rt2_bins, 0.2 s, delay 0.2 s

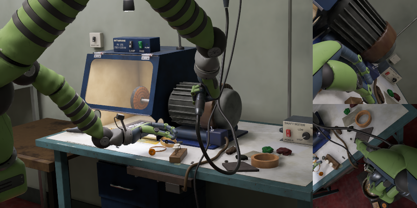R 572 -422 270, 4 85 -53, 64 -43 -64, 0, tips 73 113 91, 22 34 57, 5 35 55. L 850 -177 72, 32 -93 -17, -95 -31 -11, 21, tips 15 -23 147, 23 -59 144, 6 -60 144. Camera -623 -1242 565, 78 60 -20, 60 -80 -4

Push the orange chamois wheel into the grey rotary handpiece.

0 128 128 128 128 128 128 255 128 128 128 128 128 128 128 128 128 127 129 129 135 128 124 203 128 131 128 128 126 128 128 126 128
